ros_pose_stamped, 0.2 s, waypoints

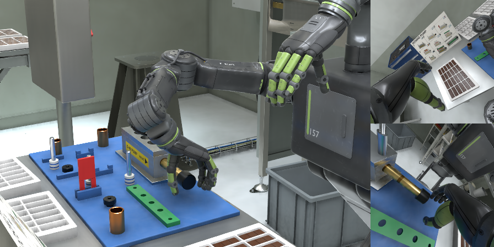R 431 -83 59, 0 4 -100, -100 -3 0, 54, tips 15 12 124, 21 81 126, 4 81 125, -13 82 122, -27 83 109. L 372 211 343, 0 0 -100, -100 0 0, 96, tips 15 12 123, 21 -106 124, 4 -106 125, -13 -107 122, -28 -104 102. Base. Camera 1031 991 625, -46 -83 -32, -87 49 -1
right_pose: {position: {x: 0.4314, y: -0.0832, z: 0.0591}, orientation: {x: -0.718, y: 0.696, z: 0.013, w: 0.013}}
right_gripper: {position: 0.0543}
right_thumb: {thumb_x: 0.0151, thumb_y: 0.0119, thumb_z: 0.1243}
right_index: {index_x: 0.0213, index_y: 0.0810, index_z: 0.1257}
right_middle: {middle_x: 0.0038, middle_y: 0.0812, middle_z: 0.1254}
right_ring: {ring_x: -0.0126, ring_y: 0.0819, ring_z: 0.1218}
right_little: {little_x: -0.0270, little_y: 0.0832, little_z: 0.1091}
left_pose: {position: {x: 0.3719, y: 0.2112, z: 0.3425}, orientation: {x: 0.708, y: -0.707, z: 0.000, w: 0.001}}
left_gripper: {position: 0.0960}
left_thumb: {thumb_x: 0.0150, thumb_y: 0.0120, thumb_z: 0.1231}
left_index: {index_x: 0.0211, index_y: -0.1056, index_z: 0.1242}
left_middle: {middle_x: 0.0040, middle_y: -0.1062, middle_z: 0.1253}
left_ring: {ring_x: -0.0126, ring_y: -0.1069, ring_z: 0.1215}
left_little: {little_x: -0.0282, little_y: -0.1044, little_z: 0.1022}
base: {forward: 0.0000, left: 0.0000, turn_left: 0.000}

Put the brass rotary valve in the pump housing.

right_pose: {position: {x: 0.4503, y: -0.0872, z: 0.0631}, orientation: {x: -0.718, y: 0.696, z: 0.013, w: 0.016}}
right_thumb: {thumb_x: 0.0152, thumb_y: 0.0117, thumb_z: 0.1244}
right_index: {index_x: 0.0212, index_y: 0.0818, index_z: 0.1256}
right_middle: {middle_x: 0.0038, middle_y: 0.0810, middle_z: 0.1257}
right_ring: {ring_x: -0.0125, ring_y: 0.0815, ring_z: 0.1216}
right_little: {little_x: -0.0270, little_y: 0.0834, little_z: 0.1091}
left_pose: {position: {x: 0.3721, y: 0.2103, z: 0.3426}, orientation: {x: 0.708, y: -0.707, z: 0.000, w: 0.001}}
base: {forward: 0.0000, left: -0.0002, turn_left: 0.000}
